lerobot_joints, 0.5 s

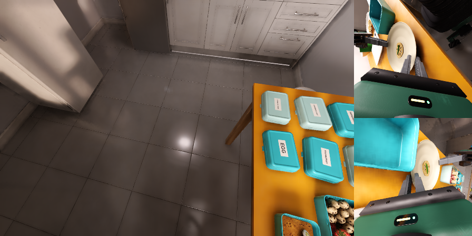R joints 15 96 70 83 -45 54 5, 378 157 23, -46 54 -71, -46 54 71, 13. L joints 115 67 37 135 -14 20 -31, 255 303 24, 46 -54 -70, -46 54 -71, 15. Torso joints 670. Base. Camera -140 662 650, -23 42 -88, 91 41 -5
{"right_j1.pos": 15.0, "right_j2.pos": 96.4, "right_j3.pos": 69.5, "right_j4.pos": 83.4, "right_j5.pos": -45.4, "right_j6.pos": 54.2, "right_j7.pos": 5.4, "right_grip.pos": 12, "left_j1.pos": 114.7, "left_j2.pos": 67.5, "left_j3.pos": 37.4, "left_j4.pos": 135.2, "left_j5.pos": -14.3, "left_j6.pos": 20.2, "left_j7.pos": -31.4, "left_grip.pos": 13, "t1.pos": 669.7, "forward.pos": 0.0, "left.pos": 0.0, "turn_left.pos": 0.0}

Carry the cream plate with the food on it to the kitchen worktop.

{"right_j1.pos": 15.0, "right_j2.pos": 96.1, "right_j3.pos": 69.6, "right_j4.pos": 83.6, "right_j5.pos": -45.4, "right_j6.pos": 54.2, "right_j7.pos": 5.6, "right_grip.pos": 0, "left_j1.pos": 114.7, "left_j2.pos": 67.1, "left_j3.pos": 37.6, "left_j4.pos": 135.4, "left_j5.pos": -14.2, "left_j6.pos": 20.2, "left_j7.pos": -31.2, "left_grip.pos": 0, "t1.pos": 669.8, "forward.pos": 0.0, "left.pos": -0.2, "turn_left.pos": 0.0}
